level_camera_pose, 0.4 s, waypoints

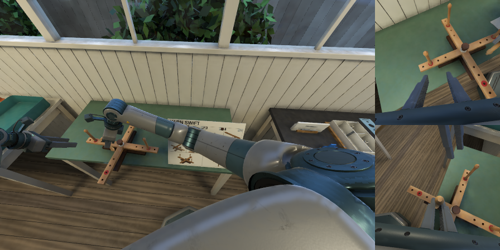R -404 586 343, -50 86 -8, -14 0 99, 11. L -610 594 354, 21 86 46, 91 0 -42, 50. Base. Head -24 51. Camera 804, 0 78 62, 100 0 0
R399647336450586492486500599011 L347648339521586546591500458050 B500500500 E500500

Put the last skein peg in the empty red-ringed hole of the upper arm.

R388662315450586492485500599000 L347649339521586546591500458050
